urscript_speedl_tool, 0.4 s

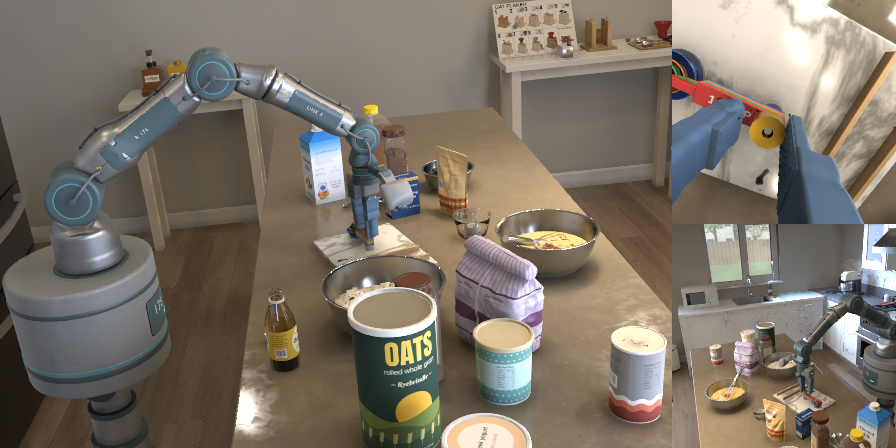R 10 786 1814, 1 100 0, 48 0 -88, 34. Base. Camera 853, -4 39 92, 100 10 0

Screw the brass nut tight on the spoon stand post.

speedl(in_tool([0.019, 0.003, 0.000, -0.01, 0.01, -1.20]), a=5)
rq_move(159)
set_base([0.000, 0.000, 0.000])
